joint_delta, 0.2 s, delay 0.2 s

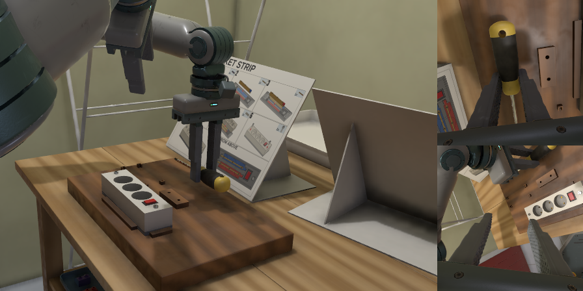R joints 113 66 -86 123 -64 62 -88, 522 -193 318, 28 63 -72, -42 -59 -69, 56. L joints 98 -5 -101 58 103 -85 -21, 677 -114 85, -1 1 -100, -99 -13 1, 26. Torso joints 607. Base. Camera 276 -952 463, 44 84 -32, 89 -45 5

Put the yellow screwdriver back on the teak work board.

R499501500499500499498500 L475497486500481522508474
